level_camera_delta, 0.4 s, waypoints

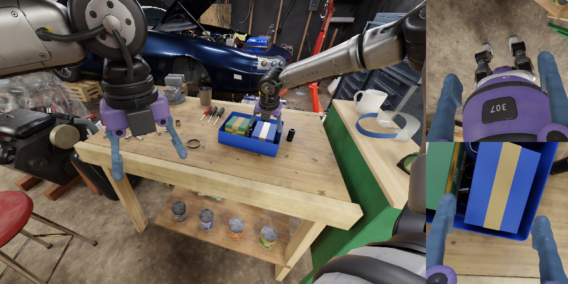R 210 373 593, 14 94 31, 92 0 -40, 100. L -113 220 231, 0 100 0, 88 0 47, 100. Camera 491, 0 61 79, 100 0 0

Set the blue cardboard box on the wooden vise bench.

R518526537501500500500 L500500500
